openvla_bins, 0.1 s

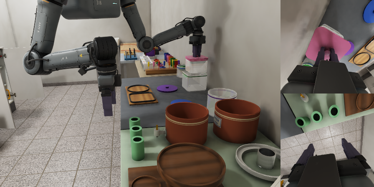R -108 46 773, 4 94 34, 0 34 -94, 94. L 371 -253 1414, 4 94 34, -90 18 -39, 20. Base. Camera 488, -4 -94 -34

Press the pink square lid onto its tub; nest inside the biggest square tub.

128 128 128 128 128 128 255 128 135 131 128 128 128 39 128 128 128
